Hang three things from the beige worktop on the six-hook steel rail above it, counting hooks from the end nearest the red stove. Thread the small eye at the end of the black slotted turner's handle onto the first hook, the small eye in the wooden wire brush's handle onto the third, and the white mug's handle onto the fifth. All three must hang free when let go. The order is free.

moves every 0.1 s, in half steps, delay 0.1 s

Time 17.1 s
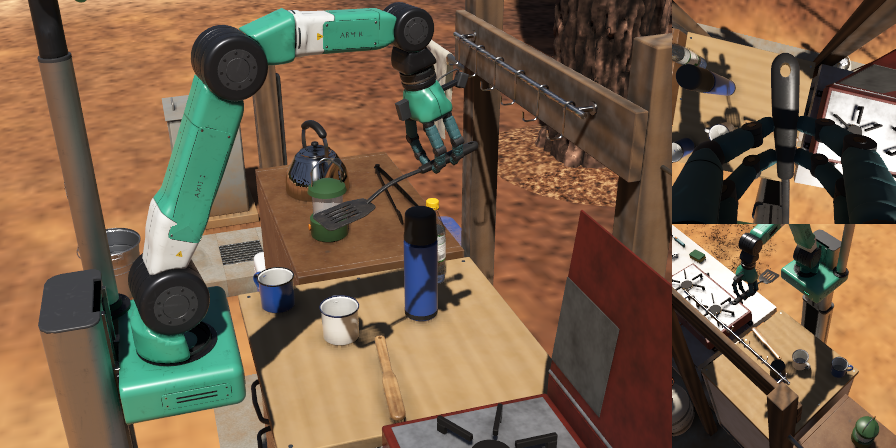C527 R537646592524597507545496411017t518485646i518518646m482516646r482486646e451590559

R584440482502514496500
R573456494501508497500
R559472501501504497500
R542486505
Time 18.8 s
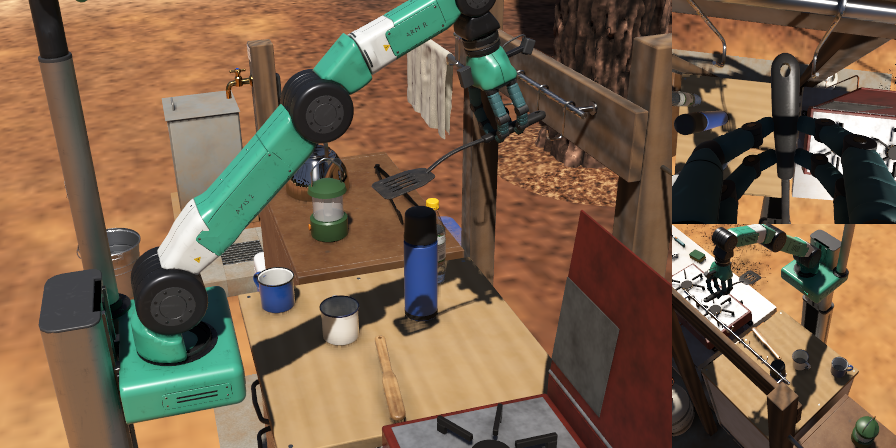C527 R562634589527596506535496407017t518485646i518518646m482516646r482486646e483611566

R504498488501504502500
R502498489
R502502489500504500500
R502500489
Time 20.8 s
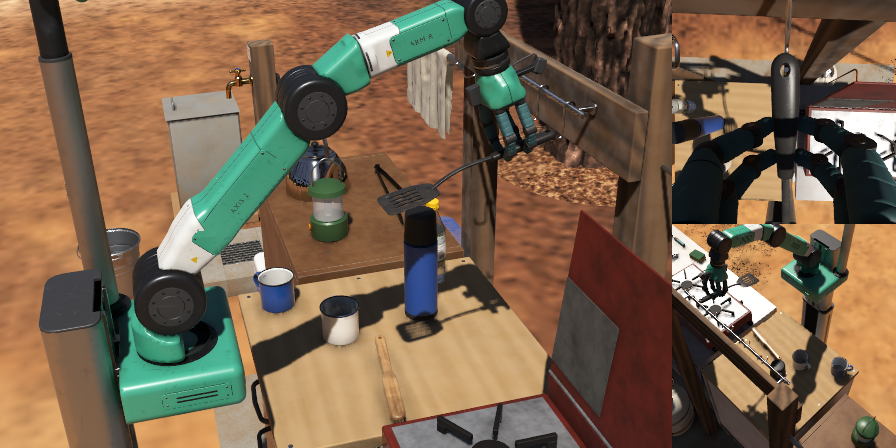C527 R565640583526596507530498405017t518485646i518518646m482516646r482486646e481608562

hold
hold
R500502500502502499500
R500504500502502496500
R500508500504500488500
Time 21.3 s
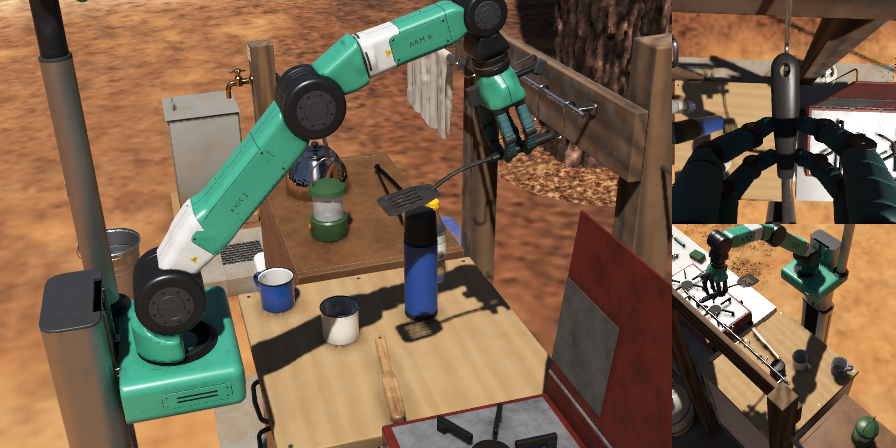C527 R565640583527596507529499404017t518485646i518518646m482516646r482486646e480608561

R503514501505500482500
R503516501506500477500
R504520499507500471500
R506520501508500468500
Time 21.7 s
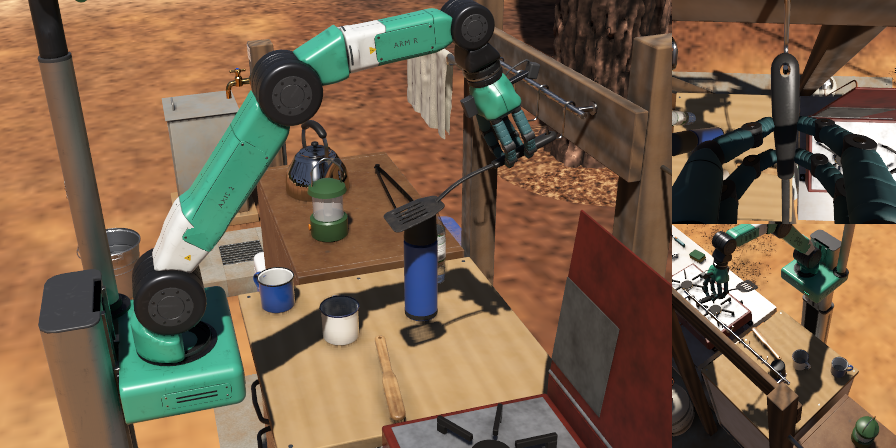C527 R566643584538592510529499404017t518485646i518518646m482516646r482486646e470600559

R506520501509500470500
R507520503507500471500
R508520502507500471500
R509518503507500471500
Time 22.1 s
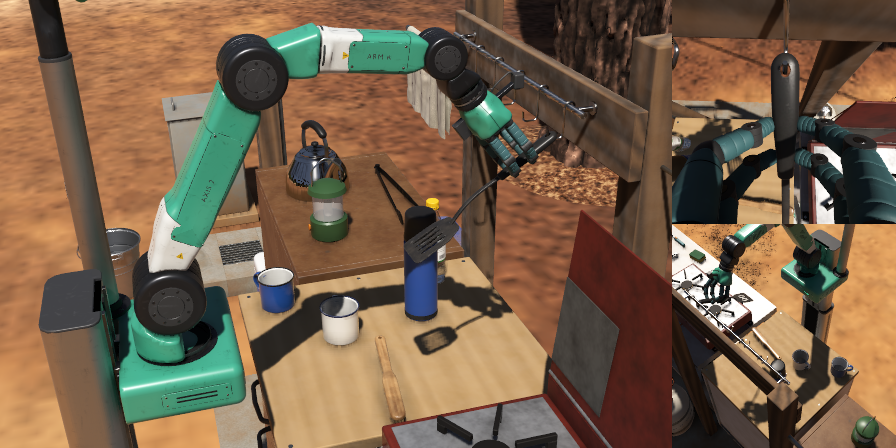C527 R568647584558580515528498404017t518485646i518518646m482516646r482486646e458593556

R511518502509500470500
R512518504509500470500
R514516503507500471500
R514516503507500471500
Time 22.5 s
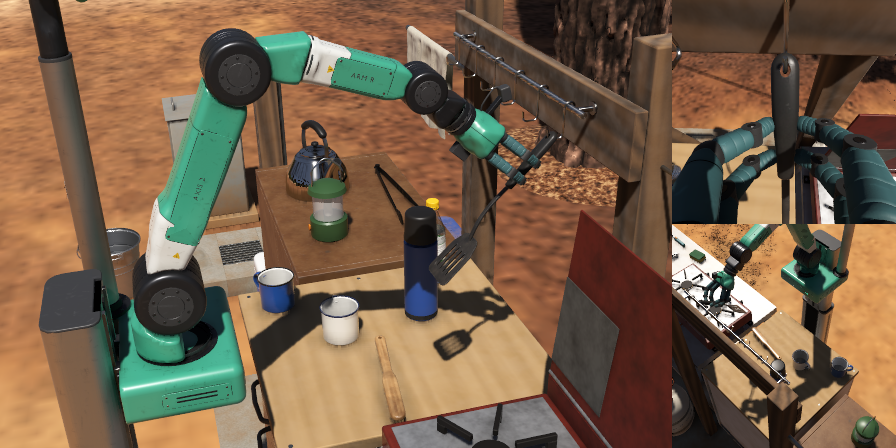C527 R570650585574565520528497404017t518485646i518518646m482516646r482486646e453590554

R515516504509500470500
R515514504509502470500
R518514505509500470500
R518512505509500470500
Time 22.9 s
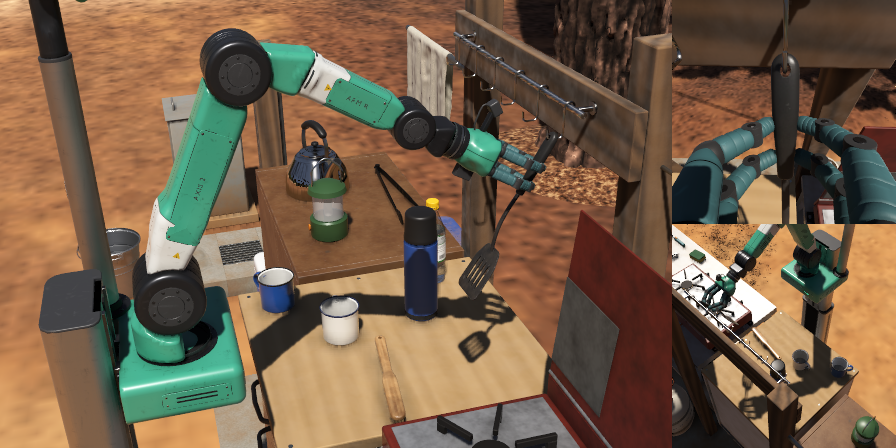C527 R574653586586546522527497404017t518485646i518518646m482516646r482486646e454591555

R518510505509500470500
R519510507509502470500
R519508507509502470500
R521508505509500470500
